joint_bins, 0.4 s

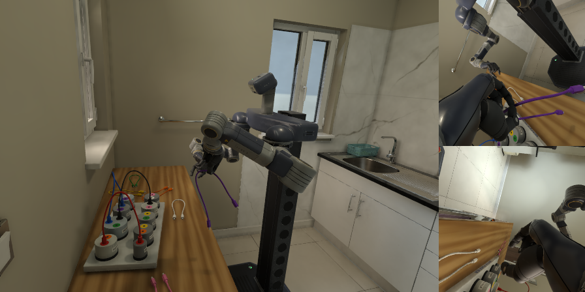R joints 99 46 -90 115 110 -85 -138, 347 -161 981, 60 58 -54, -70 72 0, 19, tips 15 23 124, 15 70 125, 7 43 74, -10 40 66, -21 39 60. L joints 68 95 -63 82 135 -111 -96, 395 289 1170, 21 -14 -97, 57 82 0, 0, tips 18 -39 107, 19 -53 109, 6 -45 62, -10 -43 56, -22 -42 51. Torso joints 597. Base. Camera 641 1100 1504, -31 -92 -26, -95 30 6

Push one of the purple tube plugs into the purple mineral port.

124 129 131 126 129 129 132 65 128 125 128 128 131 128 128 128 128 128 128 128 128 128 128 124 128 128 130 128 132 133 0 128 128 128 128 128 128 128 128 128 128 128 128 128 128 128 128 128 128 128
